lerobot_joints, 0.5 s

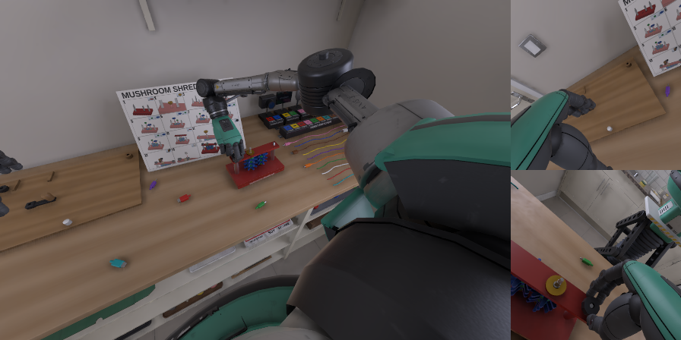R joints 96 35 -112 63 -59 106 31, 470 -264 119, 0 0 -100, -100 10 0, 17, tips 9 30 123, 25 63 125, 6 62 124, -10 43 56, -22 41 51. L joints 54 41 -30 118 45 -105 42, 487 189 279, 0 0 -100, -100 0 0, 96, tips 15 12 123, 21 -106 124, 4 -106 125, -13 -107 122, -28 -104 102. Torso joints 350. Base. Head -37 46. Camera 80 -49 527, 53 -42 -74, -60 -80 2
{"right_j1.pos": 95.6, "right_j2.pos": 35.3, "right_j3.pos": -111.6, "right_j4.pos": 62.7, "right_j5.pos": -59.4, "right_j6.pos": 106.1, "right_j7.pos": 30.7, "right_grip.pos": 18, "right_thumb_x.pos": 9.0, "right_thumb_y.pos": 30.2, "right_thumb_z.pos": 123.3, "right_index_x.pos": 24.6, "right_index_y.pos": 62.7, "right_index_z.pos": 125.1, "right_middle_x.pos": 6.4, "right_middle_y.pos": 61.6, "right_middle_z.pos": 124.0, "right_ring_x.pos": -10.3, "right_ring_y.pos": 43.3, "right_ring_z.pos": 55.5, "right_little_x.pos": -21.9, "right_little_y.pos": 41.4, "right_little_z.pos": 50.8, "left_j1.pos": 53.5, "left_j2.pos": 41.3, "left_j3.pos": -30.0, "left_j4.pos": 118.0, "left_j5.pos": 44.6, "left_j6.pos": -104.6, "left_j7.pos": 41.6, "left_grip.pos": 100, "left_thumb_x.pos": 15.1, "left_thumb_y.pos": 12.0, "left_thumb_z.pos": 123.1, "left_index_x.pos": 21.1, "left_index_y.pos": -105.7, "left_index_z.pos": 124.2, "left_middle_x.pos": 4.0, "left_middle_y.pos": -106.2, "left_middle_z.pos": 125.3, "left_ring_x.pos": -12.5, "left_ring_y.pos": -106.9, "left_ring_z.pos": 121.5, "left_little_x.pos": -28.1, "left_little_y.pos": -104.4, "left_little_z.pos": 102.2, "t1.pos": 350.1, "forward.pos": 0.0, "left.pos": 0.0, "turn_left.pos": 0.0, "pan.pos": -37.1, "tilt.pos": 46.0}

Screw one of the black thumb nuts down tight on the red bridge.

{"right_j1.pos": 95.3, "right_j2.pos": 36.7, "right_j3.pos": -110.9, "right_j4.pos": 62.8, "right_j5.pos": -57.5, "right_j6.pos": 104.8, "right_j7.pos": 34.5, "right_grip.pos": 0, "right_thumb_x.pos": 26.0, "right_thumb_y.pos": 66.2, "right_thumb_z.pos": 106.3, "right_index_x.pos": 20.6, "right_index_y.pos": 41.5, "right_index_z.pos": 116.4, "right_middle_x.pos": 5.0, "right_middle_y.pos": 50.4, "right_middle_z.pos": 119.8, "right_ring_x.pos": -10.4, "right_ring_y.pos": 43.7, "right_ring_z.pos": 55.2, "right_little_x.pos": -21.3, "right_little_y.pos": 41.0, "right_little_z.pos": 51.5, "left_j1.pos": 53.6, "left_j2.pos": 41.2, "left_j3.pos": -30.1, "left_j4.pos": 118.2, "left_j5.pos": 44.5, "left_j6.pos": -104.8, "left_j7.pos": 41.7, "left_grip.pos": 100, "left_thumb_x.pos": 15.0, "left_thumb_y.pos": 12.0, "left_thumb_z.pos": 123.1, "left_index_x.pos": 21.1, "left_index_y.pos": -105.6, "left_index_z.pos": 124.2, "left_middle_x.pos": 4.0, "left_middle_y.pos": -106.2, "left_middle_z.pos": 125.3, "left_ring_x.pos": -12.6, "left_ring_y.pos": -106.9, "left_ring_z.pos": 121.5, "left_little_x.pos": -28.1, "left_little_y.pos": -104.4, "left_little_z.pos": 102.2, "t1.pos": 350.1, "forward.pos": 0.0, "left.pos": 0.1, "turn_left.pos": 0.0, "pan.pos": -37.2, "tilt.pos": 45.8}
